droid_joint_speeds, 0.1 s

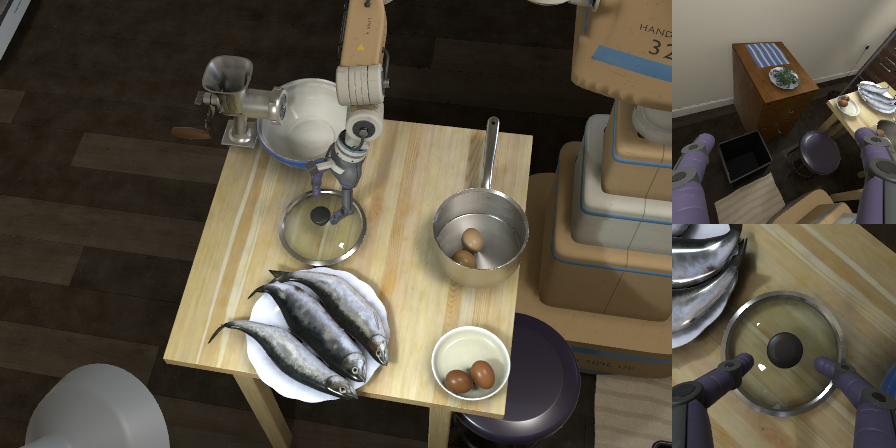R joints 110 90 -130 100 -56 -25 -124, 316 -637 84, 26 -33 -91, -77 -63 1, 56, tips 0 -36 146, 0 36 147. L joints 79 76 -36 123 -71 12 -145, 431 299 408, 62 -53 -57, -45 -84 29, 126, tips 0 75 146, 0 -74 147. Torso joints 488. Camera 1118 -340 1465, -48 -17 -86, -20 98 -8

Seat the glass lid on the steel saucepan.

[-0.22, -0.16, -0.14, -0.21, 0.38, 0.10, -0.04, 0.55, 0.000, 0.000, 0.000, 0.000, 0.000, 0.000, 0.00, 0.00, 0.00, 0.00, 0.00, 0.00, 0.00, 0.00, 0.000, 0.000, 0.000, 0.000, 0.000, 0.000, 0.000]
